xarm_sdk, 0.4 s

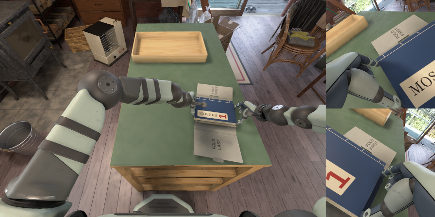R 515 -342 872, 6 37 -93, 98 -18 -1, 54, tips 11 -7 103, 14 81 106, 5 37 63, -8 34 56. L 564 -149 872, -6 -36 -93, -99 16 0, 61, tips 15 11 103, 13 -89 104, 5 -37 63, -9 -33 55. Base. Head 0 54. Camera 128 -4 1458, 58 0 -81, 0 -100 0
right.set_servo_cartesian([514.6, -341.9, 872.4, -179.6, -22.2, 79.2])
right.set_gripper_position(569)
right.move_thumb(10.7, -7.5, 102.7)
right.move_index(13.6, 81.4, 106.0)
right.move_middle(5.1, 36.8, 62.7)
right.move_ring(-8.4, 33.8, 55.8)
left.set_servo_cartesian([564.0, -148.9, 871.6, -179.9, -21.2, -99.3])
left.set_gripper_position(646)
left.move_thumb(15.2, 11.1, 103.2)
left.move_index(13.4, -88.6, 104.0)
left.move_middle(5.0, -36.9, 62.6)
left.move_ring(-8.6, -33.4, 55.5)
base.move(0.0, 0.0, 0.0)
head.move(0.1, 54.1)

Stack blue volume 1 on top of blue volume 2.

right.set_servo_cartesian([520.3, -352.7, 867.3, -180.2, -22.3, 79.0])
right.set_gripper_position(547)
right.move_thumb(17.8, -7.1, 102.3)
right.move_index(15.6, 79.4, 106.0)
right.move_middle(4.9, 37.1, 63.4)
right.move_ring(-8.4, 33.9, 55.8)
left.set_servo_cartesian([572.1, -163.9, 867.4, -179.4, -21.6, -100.0])
left.set_gripper_position(602)
left.move_thumb(23.8, 7.4, 104.4)
left.move_index(13.7, -89.9, 103.3)
left.move_middle(5.1, -37.0, 63.4)
left.move_ring(-8.6, -33.4, 56.3)
